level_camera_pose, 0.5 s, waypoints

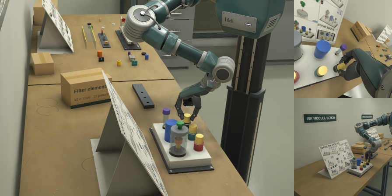R 177 715 1369, 0 100 -1, -91 0 42, 18, tips 14 31 124, 24 63 125, 6 65 125, -10 40 61, -21 39 55. Base. Camera 803, 2 43 90, 100 -5 0
R544679592500600499409500542018t500500500i500500500m500500500r500500500l500500500 B500500500

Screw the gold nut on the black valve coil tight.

R544679592500600499507501600003t503518495i499492498m500490496r500501496l500501497
